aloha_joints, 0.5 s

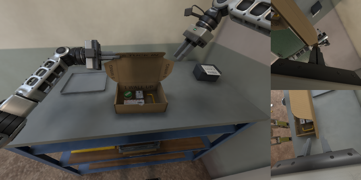R joints 105 47 -92 68 124 -90 -64, 532 -243 222, 2 50 -86, 100 -4 0, 32. L joints 58 28 -41 74 133 -67 60, 528 28 237, -5 -100 0, 62 -3 78, 2. Torso joints 366. Base. Camera 123 -8 406, 74 -7 -67, -10 -100 0
[1.014, 0.481, -0.709, 1.299, 2.318, -1.171, 1.052, 0.02, 1.836, 0.828, -1.599, 1.180, 2.157, -1.569, -1.112, 0.29, 0.366, 0.000, 0.000, 0.000]

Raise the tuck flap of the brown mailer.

[0.891, 0.396, -0.535, 1.303, 2.147, -1.258, 0.085, 0.00, 1.835, 0.829, -1.599, 1.181, 2.157, -1.567, -1.112, 0.29, 0.367, 0.000, 0.000, 0.000]
